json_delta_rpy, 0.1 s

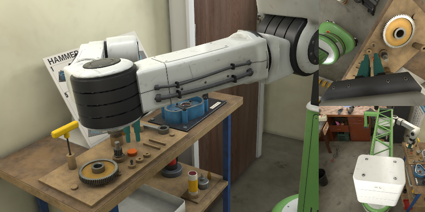R 448 -357 951, 0 0 -100, 77 -64 0, 14. Base. Camera 983 283 1376, -65 -65 -38, -68 73 -7

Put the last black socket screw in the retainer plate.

{"arm": {"position": {"x": 4.9, "y": 1.3, "z": -5.9}, "rotation": {"roll": -0.1, "pitch": 0.3, "yaw": 0.3}}}
